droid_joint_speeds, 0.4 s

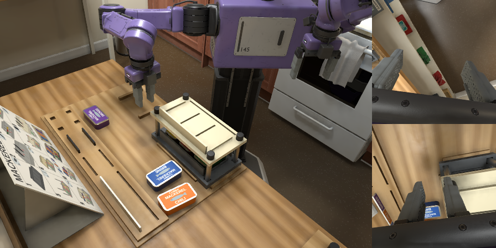R joints 107 96 87 123 -37 -129 36, 372 -413 175, 0 0 -100, -62 79 0, 31. L joints 142 40 69 123 100 100 -138, 345 97 258, 0 0 -100, 0 100 0, 94. Torso joints 749. Base. Camera 1132 -341 757, -74 6 -67, 4 100 4

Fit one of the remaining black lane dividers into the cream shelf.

[0.03, 0.15, -0.29, -0.53, -0.46, 0.34, -0.91, 0.72, 0.00, 0.01, 0.00, 0.01, 0.00, 0.00, 0.00, 0.00, 0.000, 0.000, 0.000, 0.000]
